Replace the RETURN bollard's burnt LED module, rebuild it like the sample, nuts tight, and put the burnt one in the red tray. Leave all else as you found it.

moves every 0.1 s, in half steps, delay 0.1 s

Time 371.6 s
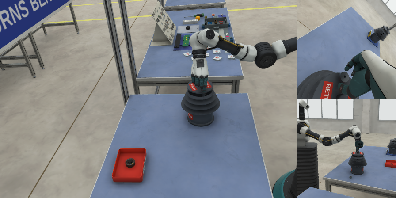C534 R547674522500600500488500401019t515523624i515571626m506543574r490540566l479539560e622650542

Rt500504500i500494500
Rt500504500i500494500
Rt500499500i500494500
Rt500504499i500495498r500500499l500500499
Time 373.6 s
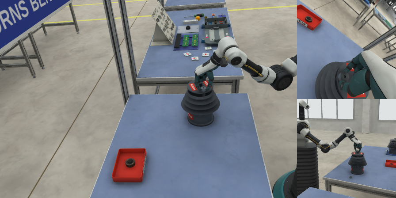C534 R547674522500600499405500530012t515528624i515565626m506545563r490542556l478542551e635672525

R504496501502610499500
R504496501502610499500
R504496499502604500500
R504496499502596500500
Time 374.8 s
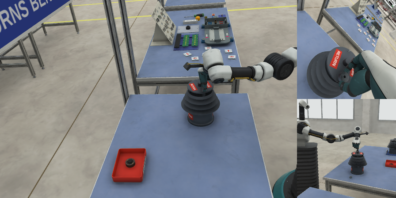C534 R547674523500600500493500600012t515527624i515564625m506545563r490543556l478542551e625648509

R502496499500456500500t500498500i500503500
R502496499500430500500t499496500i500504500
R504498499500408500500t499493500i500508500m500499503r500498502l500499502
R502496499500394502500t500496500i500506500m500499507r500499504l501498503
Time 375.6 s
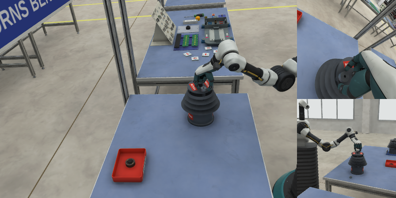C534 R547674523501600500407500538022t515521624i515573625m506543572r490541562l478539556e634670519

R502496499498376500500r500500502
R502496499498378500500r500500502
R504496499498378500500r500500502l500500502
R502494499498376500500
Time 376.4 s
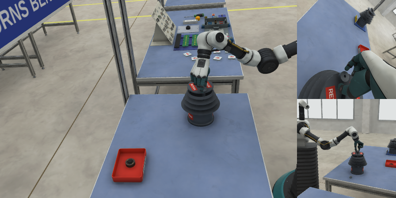C534 R547674522500600501464501407022t515521624i515573626m506543574r490540566l478539559e626659545

R505494497498460500500
hold
hold
hold
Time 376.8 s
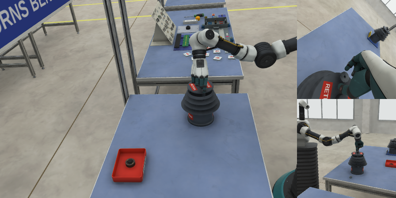C534 R547674522500600499489500401022t515521624i515573626m506543574r490540566l479539560e622649542

Rt500505500i500495500
hold
Ri500495500
Rt500504500i500495500
Ri500495500
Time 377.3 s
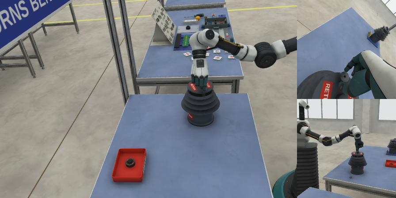C534 R547674522500600500488500401016t515525624i515569626m506543574r490540566l479539560e622650542

Rt500499500i500495500
Rt500502499i500496499
Rt501508498i501492497m500500498r500500498l500500498
Rt501514497i502487496m500500497r500500497
Rt501515497i502487496m500500497r500500497l501500497
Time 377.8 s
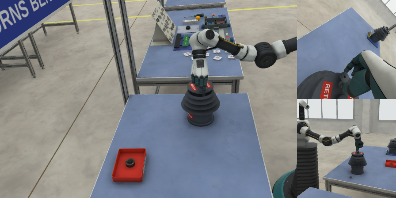C534 R547674522500600500488500401013t515526624i515565625m506543573r490540565l479539559e622650542

R504496501500506500500m500500497r500500497
R502496500502534500500m500500497r500500497l501501498
R502496500502564500500i501486496m500500497r500500497l500500498
R504496499500588500500m500500497r500500497l500500498
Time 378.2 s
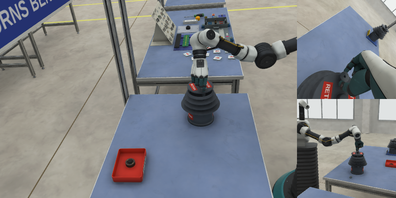C534 R547674522500600500481500402011t515528624i516565625m507543570r490540562l479540556e623652543

R504496501500600500500
R502496500500606500500m500500497r500501497l500501498
R502496499500610500500t503510498i502488497m500500497l500501498
R502496499500612500500t502505498i501493498m500500497l500501498
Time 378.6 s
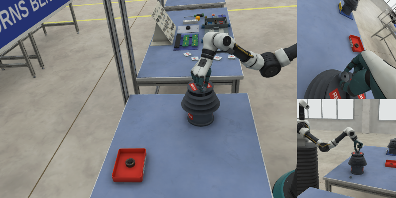C534 R547674522501600500420500439011t514528624i515565625m507543566r490540559l479540553e632669542

R502496499502610500500t503506498m500501498r500501499
R502496499502610500500t504507498i501492498l500501499
R504496499502610500500t504509498i501491498m500501499r499501499l500501499
R504496499502610499500t504511497i501489497r499501499
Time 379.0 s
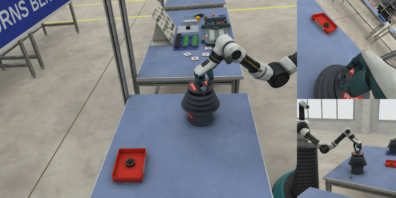C534 R547674523500600499400500500012t513528624i515564625m507544563r490541557l478541552e635673530

R504496499502610499500t504512497i502488496
R502496499502610499500t504513497i502487496r500502499
R502496499502610499500
R503496497502606499500i501488497
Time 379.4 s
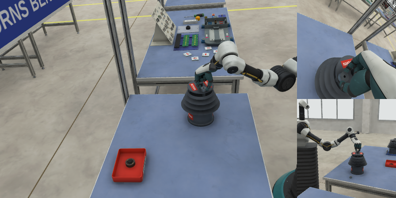C534 R547674523500600499433500574011t514528624i516564625m507545563r490543556l478542551e632664513

R502496499500598500500
R502496499500588500500
R504496499500556500500
R504496499502524500500
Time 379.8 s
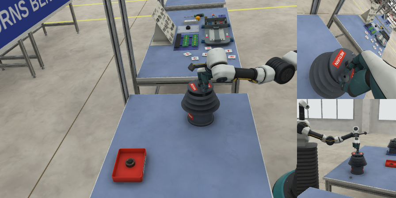C534 R547674523500600500484500599011t513528624i515564625m507545563r490543556l478542551e626651510

hold
hold
hold
Rt506513497
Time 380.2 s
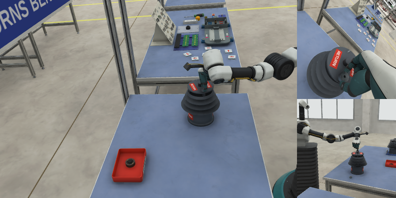C534 R547674523500600501495499600011t514528624i515564625m507545563r490543556l478542551e625648509

hold
R502496499500498500500t503507498i501493498
R502496499500492500500t499501500i500499500
R502496499500474500500t499498500i500502500
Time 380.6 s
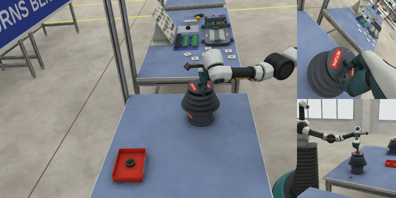C534 R547674523500600500494500600011t515528624i515564625m507545563r490543556l478542551e625648509

R502496499498446500500t499496500i500504500
R502498499498422500500t500493500i500508500m500500502r500499502l500499501
R504496501500402500500t501494500i500508500m500499506r500498503l501498503
R504496501500388502500t501497500i500505500m500498507r500498506l501498506
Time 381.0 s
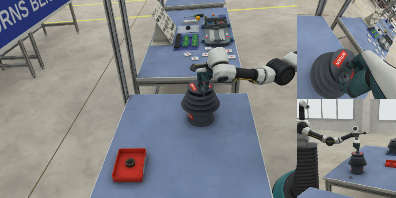C534 R547674522501600499464501593018t514524624i515569625m507545563r490543556l478542551e629657511

R504496499500380502500i500501500m500499507r500499504l500500504
R502496499500376500500i500499500m499500505l500499503
R502496499500376500500m499501504r500500502l500500502
R502494499500376500500
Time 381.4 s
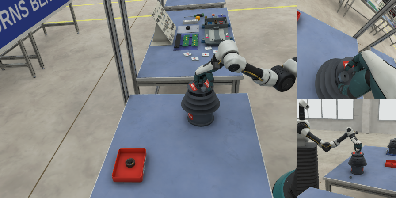C534 R547674523501600500408501540022t514521624i515573626m507543572r490541561l478540556e635671521

R502496499500376502500r500500502l500500502
R502496499498378500500r500500502
R504496499498376500500r500500502
R504494499498378500500l501500501
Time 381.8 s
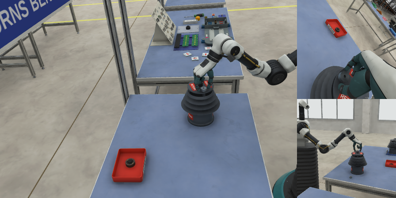C534 R547674522500600501413501450023t514521624i515573626m506544574r490541564l478539559e632668542

R504494499498386500500r500499501
R503494497498398500500r500499501
R503494497498412500500
R502494499498440500500
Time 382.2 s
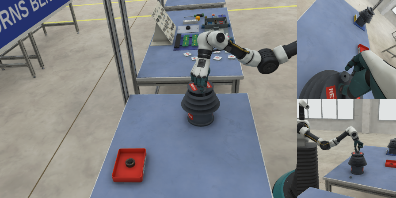C534 R547674522500600500470500404023t514521624i515573626m506544574r490540566l479539559e623654543

R504494499
hold
hold
hold
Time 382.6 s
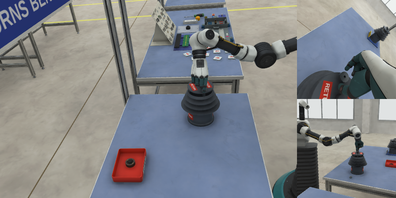C534 R547674522500600500489500401023t514521624i515573626m506544574r490540566l479539560e622650542

Rt501504500i500495500
hold
Ri500494500
Rt500503501i500494500
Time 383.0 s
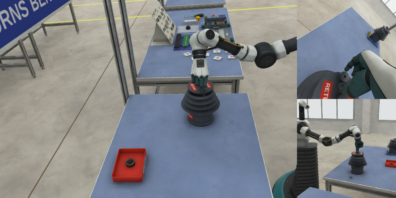C534 R547674522500600500488500401018t515523624i515570626m506544574r490540566l479539560e622650542

Rt500503501i500494500
Rt500504500i500494500
Rt500506500i500499500
Rt500504499i500495499
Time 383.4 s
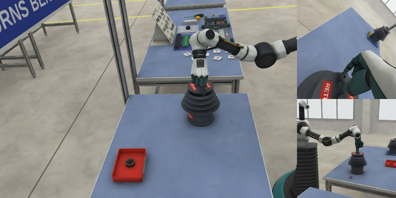C534 R547674522500600500488500401013t515526625i515565626m506544574r490540566l479539560e622650542

Rt500509498i501490497m500500499r500500499l500500499
Rt501514496i502484495m501500497r500500497l500500497
R502496499500514500500t501515496i502483495
R502496500500546500500t502516496m500500497r500500497
R504496501502574500500m500500497r500500497l501501498
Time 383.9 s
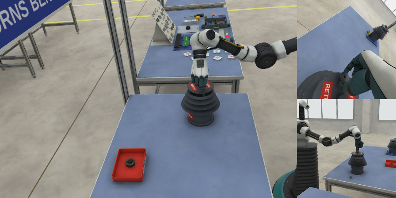C534 R547674522500600500482500402011t514528625i515564626m507544571r490540563l479539557e622650542

R504496501502594500500m500500497l501501498
R502498500500604500500m500500497r500500497l501501498
R502498500500610502500m500500497r500500497l500500498
R502496500500608500500
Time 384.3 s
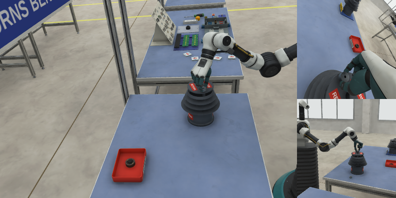C534 R547674522500600500427500431011t513528625i515564626m507544568r490540560l479541555e630665545

R504496501500586500500t507515496m500500497r500501497l500500498
R502498500500480500500t511516496m500500497l500501498
hold
hold
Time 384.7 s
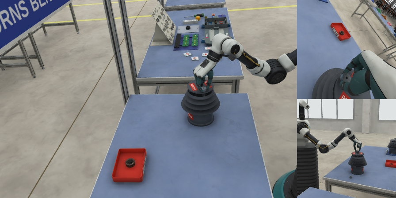C534 R547674521500600499413500451010t515528625i515563626m507544564r490541557l479541552e633671539

Rt500515496m500501499r499502499l500501499
hold
R501496502502500500500
hold
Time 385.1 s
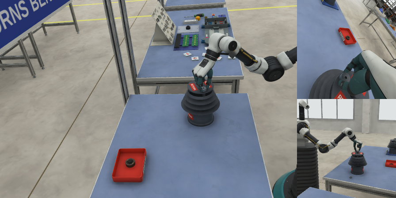C534 R547674521500600499416499446010t517529625i515563626m507545563r490543556l478542551e632669542

R502496500500500500500
hold
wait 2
R501496502502494500500t500512497i502488496
R501496504502486500500t500504499i501495499
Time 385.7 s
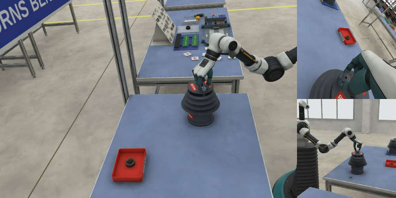C534 R547674521500600499416499446010t516529625i515563626m507545563r490543556l478542551e632669542

R501496504502480500500t500499500i500501500
R503498505500478500500t499497500i499503500
R503498505500476500500t498495500i499504500
R503498505500476498500t498491499i500510499m500501503r500498503l500500502
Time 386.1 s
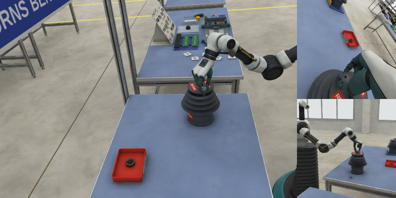C534 R547674522499600500424499435015t517526625i515567626m507545563r490543556l478542551e631668544

R503496503500484498500t499494500i500509499m500499507r500498506l501498505
R504496499500492500500t499497500i500506499m500500506r500499505l501497505
Ri500501500m499500506r500500503l501498505
Ri500498500m499499505r500500502l500500503
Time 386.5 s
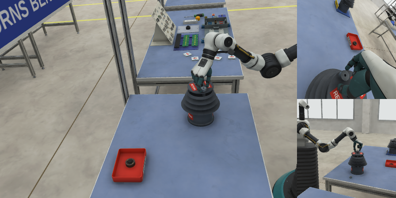C534 R547674523500600500429500430025t515520625i515575625m507545569r490541561l479540556e631666545

Rr500500502l500500502
R502496499t500501500i500498500m500499503r500500502l500500502
Rr500500502
Rr500500502
Rt500504500i500497500r500499502
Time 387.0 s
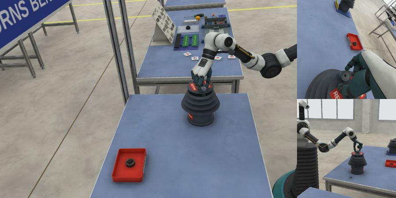C534 R547674523500600500429500429022t515521625i515573625m506543574r490541565l478540559e631666545

Rt500505500i500496500
Rt500505500i500496500
Rt500505500i500496500
Rt500505500i500496500
Rt500505500i500495500
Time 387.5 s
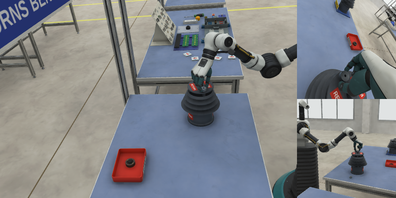C534 R547674523500600500429500429015t516526625i515569625m506543574r490540566l478540559e631666545

Rt500505500i499500500
Rt500508498i501492498m500500499
Rt501517494i502482495m500500497r500500497l501500498
Rt502526489i504473490
R502496499500502500500t503525490m500500497r500500497l501500497
R502496499500514500500t504527490i505474490m500500497r500500497
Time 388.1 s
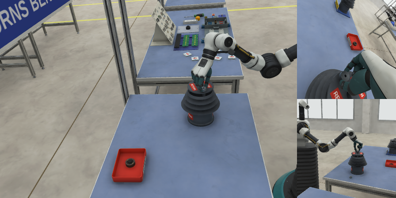C534 R547674523500600500429500429009t514530624i515566625m506543572r490540563l479540558e631666545

R502496499500530500500m500500497l500500498
R502498499502544500500m500500497r500500497l500500498
R505500497502546500500
R505500497500548500500t506527490m500500497r500501497l500501498
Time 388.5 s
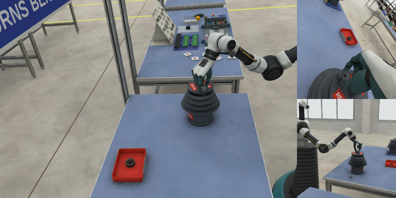C534 R547674523500600500416500446009t513530624i519566625m506544568r490540560l479540555e632669543

R504502499500546500500
R502500500500546500500t510526490m500500497r500501498l500501498
R501500502502546499500
R501500502502548499500t512526490m500501498r500501498l500501498
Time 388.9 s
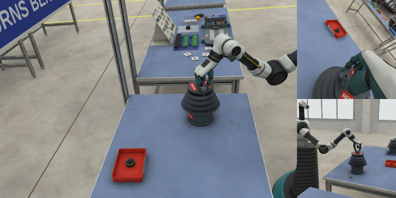C534 R548674522500600499404499473008t510531624i520565625m506544565r490541558l478541553e634672537

R501500502502546499500
R503500503502538500500t513526490m500501499r500501499
R504500501502526500500
R504500501500520500500t515526490r499502500
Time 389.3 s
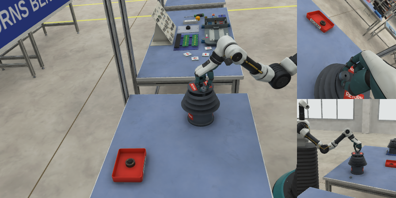C534 R547674522499600500400499500008t510532623i520565625m506545563r490541556l478542551e635673530

R504500501500516498500
R504500501500516498500t517526489i499475490r500501499
R502496499500496500500
hold
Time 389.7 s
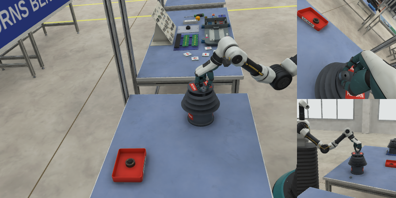C534 R547674522500600499401500510008t510532623i518566625m506545563r490543556l478542551e636673528

Rt518527489i502476491
Ri503477492
hold
Rt512518494i502485495
Rt502504499i500496499
Rt499498500i500501500
Rt500496500i500503500
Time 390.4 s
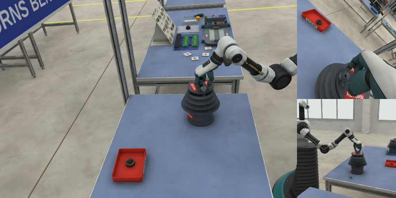C534 R547674522500600499400500505010t510530624i515567625m506545563r490543556l478542551e635673529

Rt502491500i500506500m500500501r500500501l500500501
Rt504490500i500507500m500499505r500499504l501498503
Rt503494500m500498507r500497505l501498505
Rt503498501i500501500m500499508r500498506l500499503
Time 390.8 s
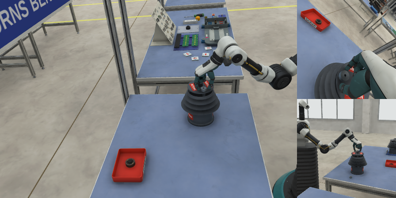C534 R548674523500600499400500506023t513520624i515574625m506544567r490541559l479540554e636673529

Ri500498500m500500506r500499503l500500502
Rr500500502l500500502
Rm500500502r500500502
hold
Rr500500502l500500502
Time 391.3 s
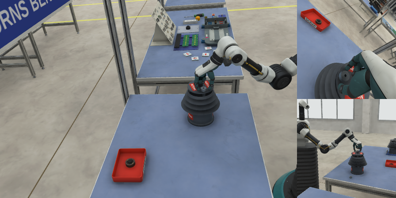C534 R547674522500600499400500506022t515521625i515573625m506543573r490540563l478540557e635673529

Rr500500502
R502478499
R504454501l501500501
R506436520500494502500l501499501
R511438550500488500500
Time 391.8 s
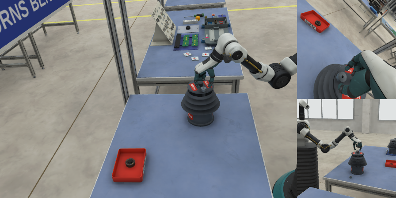C534 R548668523499600499400499504022t515521625i515573625m506543574r490540566l479540559e633670529

R513456583500484500500
R515482602500482500500
R518512609500480500500
R518528607500480500500
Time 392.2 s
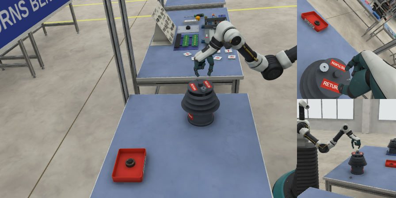C534 R550664542499600499400499493022t515521625i515573625m506543574r490540566l479539559e633668551

R518544599500480500500
R516556590500482500500
R514572581500482500500
R512580573500482500500
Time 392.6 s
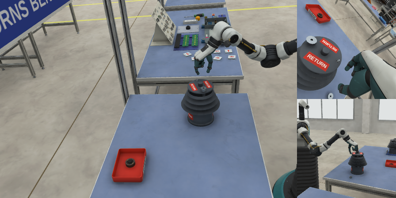C534 R553675561500600500402500480022t515521625i515573625m506543574r490540566l479539559e645667577

R511590558500480500500
R509596549500480500500
R508602537500482500500
R506604528500482500500
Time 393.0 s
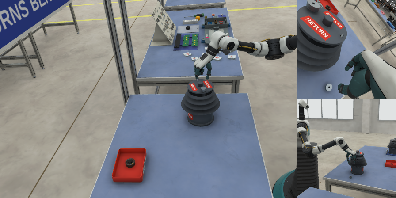C534 R554692570500600500405500468022t515521625i515573625m506543574r490540566l479539559e652666586

R505596515500484500500
R504584509500486502500
R503566503500488502500
R502548500502490500500
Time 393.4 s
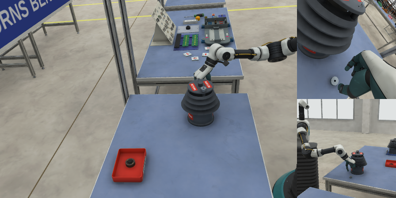C534 R555710574500600499409500459022t515521625i515573625m506543574r490540566l479539559e655670586

R502530499502494500500
R502520499502496500500
R504512499500498500500
hold
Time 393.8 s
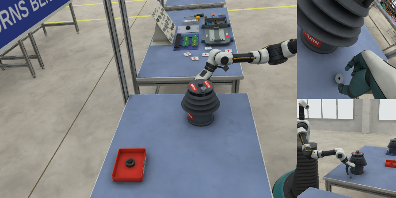C534 R555717574500600500411500455022t515521625i515573625m506543574r490540566l479539559e655672583

hold
hold
R502514500
R502532500
R502538499
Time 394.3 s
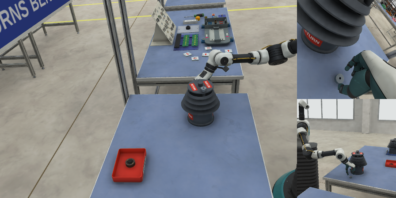C534 R555718574500600500411500455022t515521625i515573625m506543574r490540566l479539559e655672582

R503526497
R502514499
R502502499
hold
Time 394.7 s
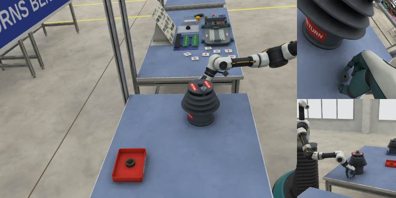C534 R555725574500600500411500455022t515521625i515573625m506543574r490540566l479539559e655675580

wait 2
Rt500506500i500496500
hold
Rt500506500i500495500
Rt500505500i500495500
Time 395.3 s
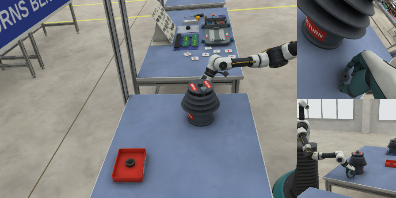C534 R555725574500600500411500455017t515525625i515570625m506543574r490540566l479539559e655675580

Rt500505500
Rt500505500i500495500
Rt500503499i500497499
Rt501508497i501491497m500500498r500500498l500500498
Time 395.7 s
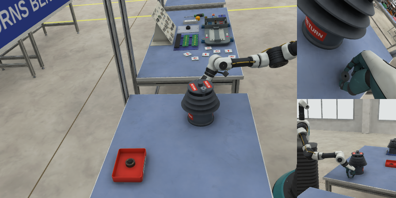C534 R555725574500600500411500455011t515529625i515567626m506543574r490540566l479539559e655675580

Rt501513496i502486496m500500497r500500497
Rt501514496m500500497l501500497
Rm500500497r500500497
Rt501514496m500500497r500500497l501501497
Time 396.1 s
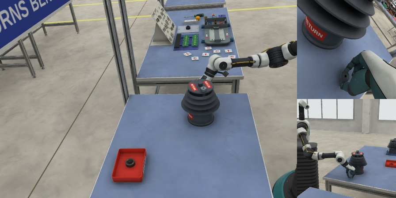C534 R555725574500600500411500455010t515529624i515565625m506543571r490540563l479539557e655675580

Rm500500497
Ri502487496m500500497r500500497l500500498
Rm500500497l500500498
Rm500500497r500501497l500500498
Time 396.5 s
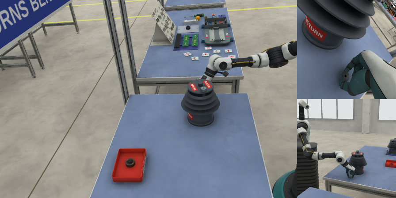C534 R555725574500600500411500455009t515530624i515566625m507543567r491540560l479540554e655675580

R502482499500498500500
R502458499500496500500m500501498r499501498l500501499
R500428498500490502500
R500406498500484500500
